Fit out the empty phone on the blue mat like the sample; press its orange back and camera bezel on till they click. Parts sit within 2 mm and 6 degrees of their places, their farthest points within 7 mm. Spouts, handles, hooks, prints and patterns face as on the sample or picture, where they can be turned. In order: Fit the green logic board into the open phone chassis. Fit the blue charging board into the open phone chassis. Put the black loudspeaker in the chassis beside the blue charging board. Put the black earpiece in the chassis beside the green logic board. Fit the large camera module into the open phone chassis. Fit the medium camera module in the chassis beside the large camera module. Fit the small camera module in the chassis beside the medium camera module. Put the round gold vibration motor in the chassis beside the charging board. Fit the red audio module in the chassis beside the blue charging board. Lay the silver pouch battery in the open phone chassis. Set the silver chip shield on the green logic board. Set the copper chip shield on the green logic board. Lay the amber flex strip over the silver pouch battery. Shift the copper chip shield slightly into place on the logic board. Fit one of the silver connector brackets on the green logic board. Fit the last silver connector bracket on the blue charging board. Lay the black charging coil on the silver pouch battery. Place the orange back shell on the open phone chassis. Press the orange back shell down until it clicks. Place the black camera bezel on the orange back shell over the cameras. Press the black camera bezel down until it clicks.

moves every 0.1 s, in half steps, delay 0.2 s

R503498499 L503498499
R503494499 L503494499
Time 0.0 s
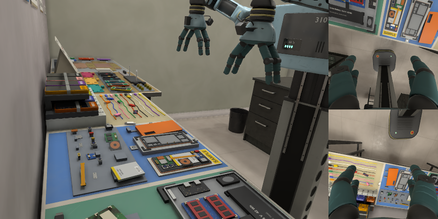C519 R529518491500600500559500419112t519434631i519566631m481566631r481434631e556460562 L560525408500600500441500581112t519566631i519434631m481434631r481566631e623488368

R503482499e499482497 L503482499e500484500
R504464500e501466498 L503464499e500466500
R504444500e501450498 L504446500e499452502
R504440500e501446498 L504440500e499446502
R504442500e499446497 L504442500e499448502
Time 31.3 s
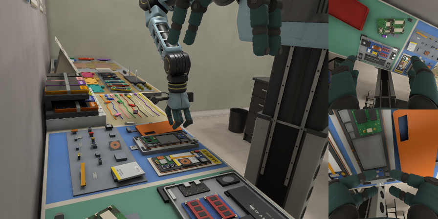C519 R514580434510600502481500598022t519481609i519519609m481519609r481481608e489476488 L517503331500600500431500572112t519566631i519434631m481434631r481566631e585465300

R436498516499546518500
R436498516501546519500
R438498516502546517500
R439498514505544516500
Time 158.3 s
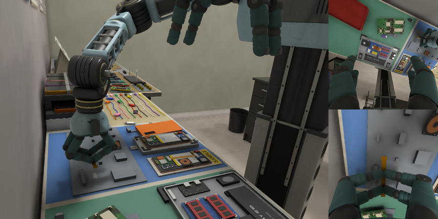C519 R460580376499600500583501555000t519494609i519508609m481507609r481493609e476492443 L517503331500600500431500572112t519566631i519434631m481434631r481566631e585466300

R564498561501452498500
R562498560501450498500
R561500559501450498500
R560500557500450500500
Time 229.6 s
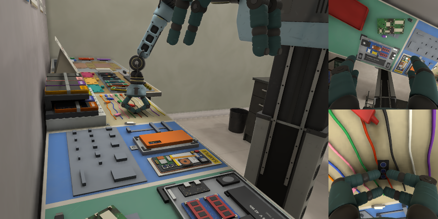C519 R474591489501599483600500507009t519488609i519513609m481507606r481492606e509469504 L517503331500600500431500572112t519566631i519434631m481434631r481566631e585465300

R511498481e482490492
R512498475e482490492
R515498469e480488491
R518498464497500501500
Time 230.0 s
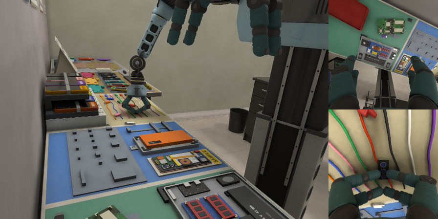C519 R475591487501599483600500507009t519488609i519513609m481507606r481492606e507467503 L517503331500600500431500572112t519566631i519434631m481434631r481566631e585465300

R520498461497502501500
R520498456500506500500
R523498451500512500500
R526498446500518500500
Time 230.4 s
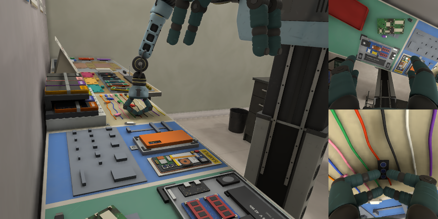C519 R478591481501598482600500506009t519488609i519513609m481507606r481492606e504465501 L517503331500600500431500572112t519566631i519434631m481434631r481566631e585465300

R530498439500524500500
R533494434500526500500
R531480433498530499500
R526466437497534501500e510482506
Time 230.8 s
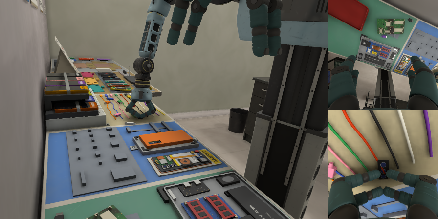C519 R482591473499599483600500496009t519488609i519513609m481507606r481492606e500464499 L516503331500600500431500572112t519566631i519434631m481434631r481566631e585465300

R524452445499536502500e523478513
R521448450499538502500e530476517
R518454444500538500500e531494518
R517466434500540500500e520508514
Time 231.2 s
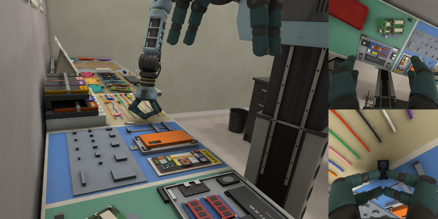C519 R486584462495598483597500475009t519488609i519513609m481507606r481492606e503460500 L517503331500600500431500572112t519566631i519434631m481434631r481566631e585465300

R516480422500542500500e502530504
R515490417500544500500e480536491
R511494412498546499500e460538477
R510496409498546499500e441536462
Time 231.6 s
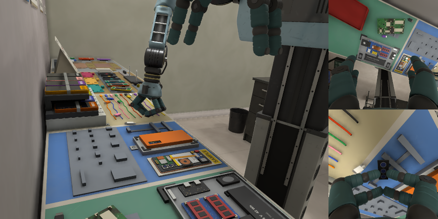C519 R489580450492599485588500453009t519488609i519513609m481507606r481492606e505463502 L517503331500600500431500572112t519566631i519434631m481434631r481566631e585465300

R509498406498548499500e430536449
R510498405500548500500
R511498403500548500500
R510498405499544502500
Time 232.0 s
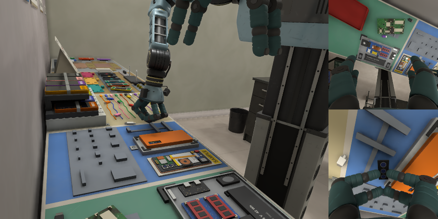C519 R490579435488599487573500431009t519488609i519513609m481507606r481492606e494469494 L516503331500600500431500572112t519566631i519434631m481434631r481566631e585465300

R510498418499536502500e455544442
R509498436497526501500e482548467
R511500451498520499500e504556489
R510500458498518499500e516564495
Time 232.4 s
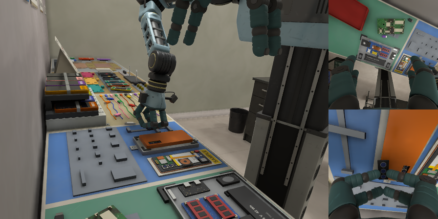C519 R491579421485598490556500417009t519488609i519513609m481507606r481492606e486477484 L516503330500600500431500572112t519566631i519434631m481434631r481566631e585465300

R509504455500520500500e524578495
R508508449499520502500e528586491
R506514460499516502500e528576491
R505518475499510502500e522552494
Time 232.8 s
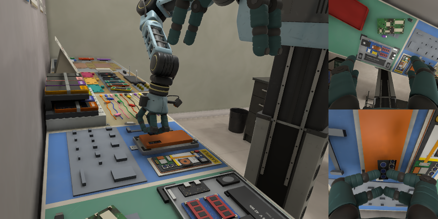C519 R493580414485599492548500412009t519488609i519513609m481507606r481492606e488485483 L517503331500600500431500572112t519566631i519434631m481434631r481566631e585465300

R502514492
R503508499
hold
hold
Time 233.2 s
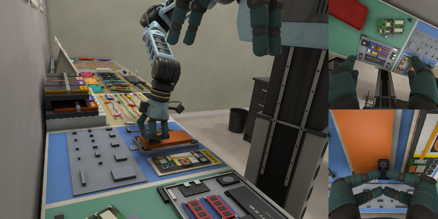C519 R493583410485599493543500410009t519488609i519513609m481507606r481492606e492495482 L517503330500600500431500572112t519566631i519434631m481434631r481566631e585465300

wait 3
R502500501500502500500
Rt500503499i500493495
R502502501501502498500
R502504501
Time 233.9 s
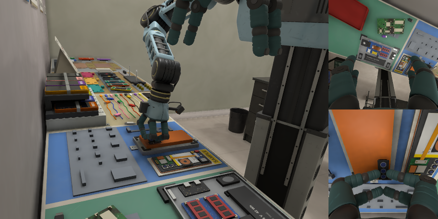C519 R493583410484598492542500409009t519488609i519513609m481507606r481492606e492495482 L517503331500600500431500572112t519566631i519434631m481434631r481566631e585465300

hold
R502504501501500498500
R503504499t500505497
R503506499
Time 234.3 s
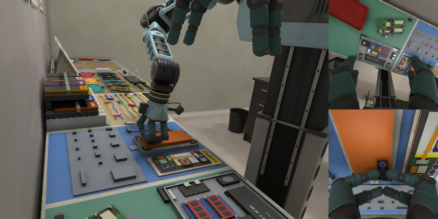C519 R493584410485599493542500409009t519487610i519512609m481507606r481492606e492496482 L517503331500600500431500572112t519566631i519434631m481434631r481566631e585465300

R503506499
R503506499
R503506499
hold
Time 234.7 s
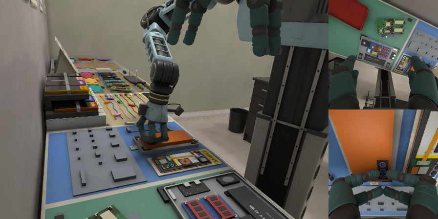C519 R493585410486599493542500409009t519487610i519512609m481507606r481492606e492496482 L517503331500600500431500572112t519566631i519434631m481434631r481566631e585465300

R503502499
hold
R503500499
hold
hold
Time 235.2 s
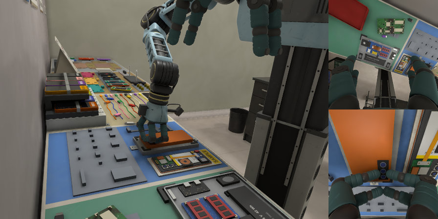C519 R493585410486599493542500409009t519488609i519513609m481507606r481492606e492496482 L517503331500600500431500572112t519566631i519434631m481434631r481566631e585465300

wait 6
R503498499
hold
R502496501
R502498501
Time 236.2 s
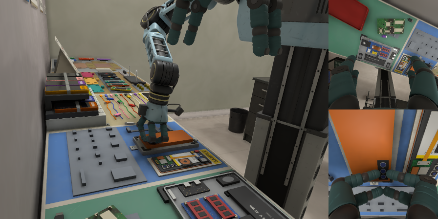C519 R493585410486599493542500409009t519487609i519513609m481507606r481492606e492496482 L517503331500600500431500572112t519566631i519434631m481434631r481566631e585465300

R502500501
R503504499
R503506499
R503510499
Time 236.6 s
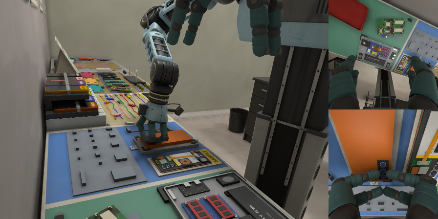C519 R493584410486599493542500409009t519488610i519513609m481507606r481492606e492496482 L517503331500600500431500572112t519566631i519434631m481434631r481566631e585465300

R503514499
R503518499
R502520501t500504498i500494498
R503522502
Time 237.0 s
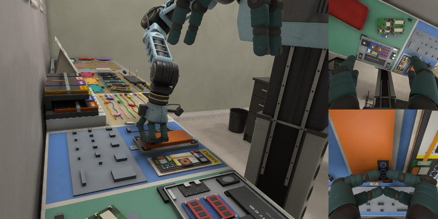C519 R493585410486599493542500409009t519488609i519513608m481507606r481492606e492496482 L517503331500600500431500572112t519566631i519434631m481434631r481566631e585465300

R503522502499502502500
hold
hold
hold
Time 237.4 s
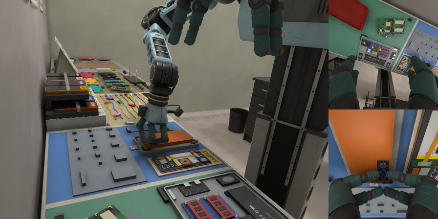C519 R493586410486599494542500409010t519487607i519513607m481507606r481492606e492497482 L517503330500600500431500572112t519566631i519434631m481434631r481566631e585465300

hold
R502510501
R502504501
R502498501
R502494501
R502492501
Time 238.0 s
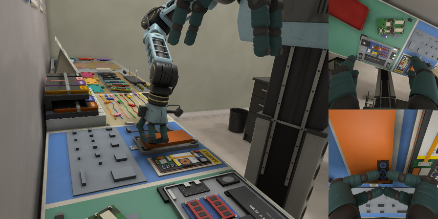C519 R493585410487599494542500409010t519487608i519513608m481507606r481492606e492497482 L517503330500600500431500572112t519566631i519434631m481434631r481566631e585465300

R503492499i500493497
hold
R504494500
hold
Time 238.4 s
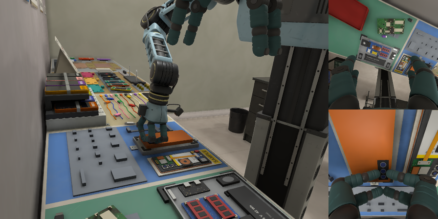C519 R493585410486599493541500409009t519487609i519513609m481507606r481492606e492496482 L516503331500600500431500572112t519566631i519434631m481434631r481566631e585465300

hold
hold
hold
hold
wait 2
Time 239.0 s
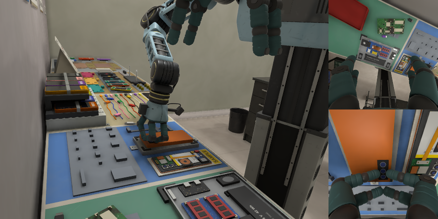C519 R493584410485599493541500409009t519487609i519512610m481507606r481492606e492496482 L517503331500600500431500572112t519566631i519434631m481434631r481566631e585465300

hold
R502502501
hold
R503504499
hold
R503500499
hold
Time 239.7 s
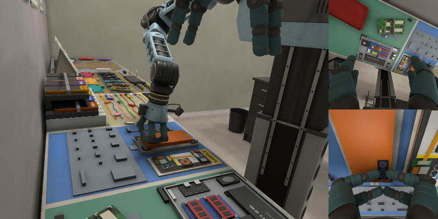C519 R493585410485599493541500409009t519487609i519512610m481507606r481492606e492496482 L517503331500600500431500572112t519566631i519434631m481434631r481566631e585465300

hold
Rt500502499i500497498
Rt500499500i500499500
Rt500498500i500502500m500502500r500498500
Rt500495500i500505500m500505500r500495500
Rt500490500i500511500m500513501r500488501
Rt500487503i500514503m500518505r500483505
Rm500515505r500486505
Rt500493503i500506502r500490504
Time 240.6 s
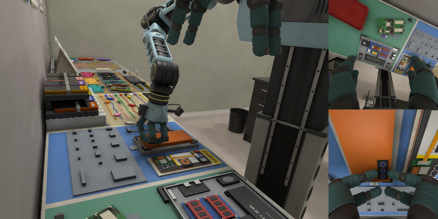C519 R493585410485599493541500409024t519480610i519519610m481515607r481485607e492496482 L517503331500600500431500572112t519566631i519434631m481434631r481566631e585465300

Rt500495502m500505502
Rt500495502i500501500
R502498501
R501490503
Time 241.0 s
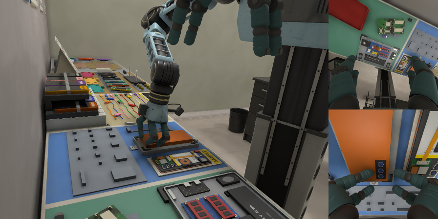C519 R493584410485599493541500409038t519473611i519527612m481527611r481473612e492496482 L517503330500600500431500572112t519566631i519434631m481434631r481566631e585465300

R501472503
R501448503t500498500
R496428502t500501499
R487414502
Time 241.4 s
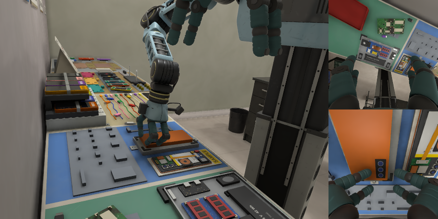C519 R493583410485599493541500409041t519471613i519528612m481528612r481473612e492495482 L517503331500600500431500572112t519566631i519434631m481434631r481566631e585465300

R475416504
R462426506
R459444507
R467460506
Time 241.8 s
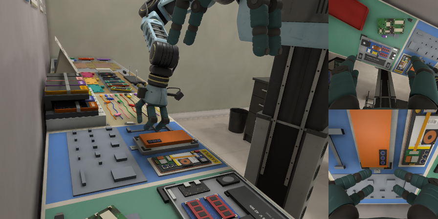C519 R490569411485599493541500409040t519472612i519528612m481528612r481472612e489484485 L517503331500600500431500572112t519566631i519434631m481434631r481566631e585465300

R479476504
hold
hold
hold
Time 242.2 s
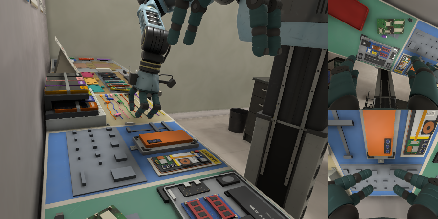C519 R485562412486599493541500409040t519472612i519528612m481528612r481472612e488478486 L516503331500600500431500572112t519566631i519434631m481434631r481566631e585465300

hold
hold
R502498501
hold
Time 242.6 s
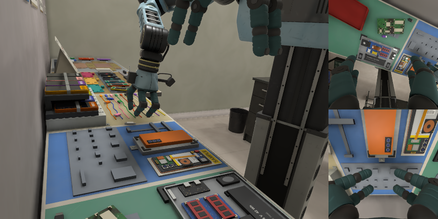C519 R484562412485599493541500409040t519472612i519528612m481528612r481472612e488478486 L517503331500600500431500572112t519566631i519434631m481434631r481566631e585465300

hold
hold
hold
hold
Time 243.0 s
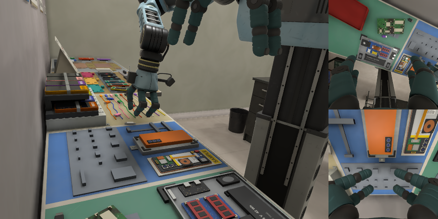C519 R484562412486599493541500409040t519472612i519528612m481528612r481472612e488478486 L517503331500600500431500572112t519566631i519434631m481434631r481566631e585465300

done
